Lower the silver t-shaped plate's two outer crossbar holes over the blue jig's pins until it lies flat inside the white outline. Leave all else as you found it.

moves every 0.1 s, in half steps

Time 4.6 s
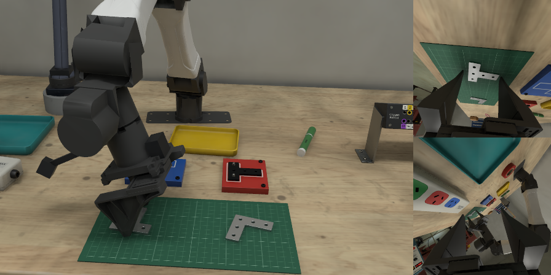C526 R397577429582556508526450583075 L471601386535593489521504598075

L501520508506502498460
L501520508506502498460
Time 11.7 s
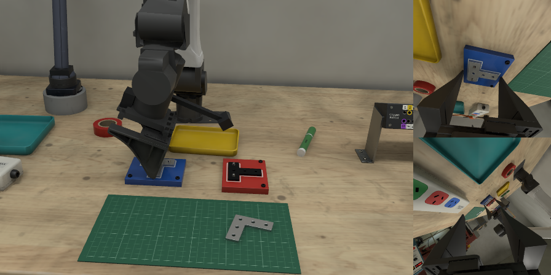C526 R397577429582556508526450583075 L475598422466594499494497400075

L505444496
L508424492
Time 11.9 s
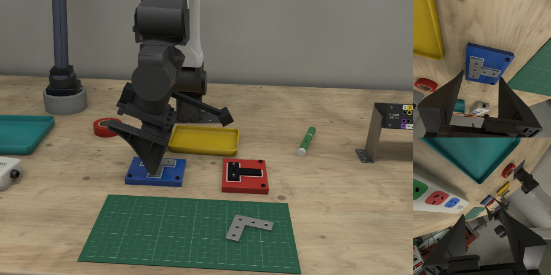C526 R397577429582556508526450583075 L475595423466594501494498400075

L512412493
L517412493
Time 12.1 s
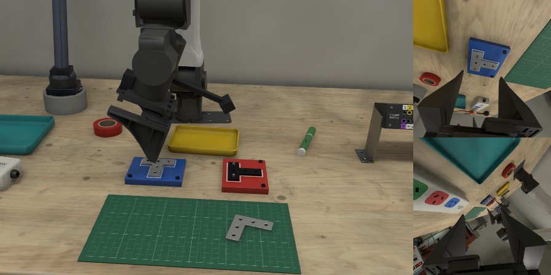C526 R397577429582556508526450583075 L476589422466594500494498400075

L518428497
L514446498
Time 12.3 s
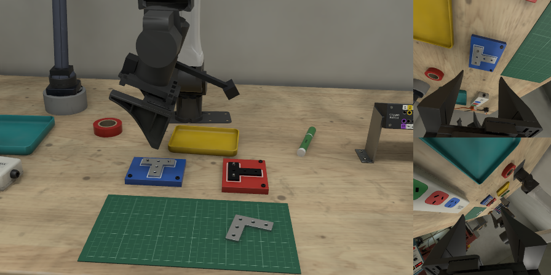C526 R397577429582556508526450583075 L477582422466594500494498400075

hold
L504480498
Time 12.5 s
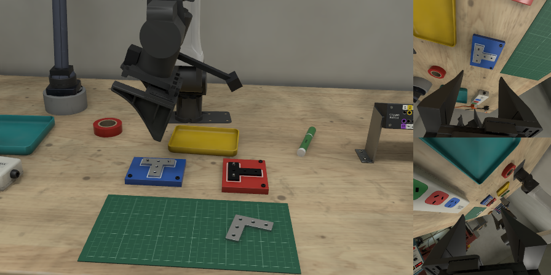C526 R397577429582556508526450583075 L478580422466594500494498400075

hold
hold
